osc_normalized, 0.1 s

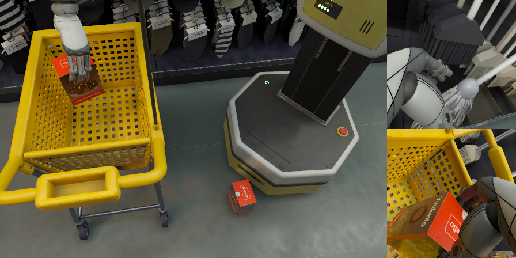R 604 -518 699, 32 -15 -94, 32 95 -4, 68, tips 11 6 134, 25 90 135, 6 91 135, -11 90 132. L 537 448 594, 54 -62 -57, -70 -70 9, 104, tips 9 10 133, 25 -112 135, 6 -113 135, -11 -113 131. Camera 863 119 1426, -39 -30 -87, -65 76 4

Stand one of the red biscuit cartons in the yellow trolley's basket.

[0.000, 0.000, -0.018, 0.000, 0.000, 0.000, -0.03, 0.000, 0.000, 0.000, 0.000, 0.000, 0.000, 0.000, 0.000, 0.000, 0.000, 0.000, 0.000, 0.000, 0.000, 0.000, 0.000, 0.000, 0.000, -1.00, 0.000, 0.000, 0.000, 0.000, 0.000, 0.000, 0.000, 0.000, 0.000, 0.000, 0.000, 0.000]
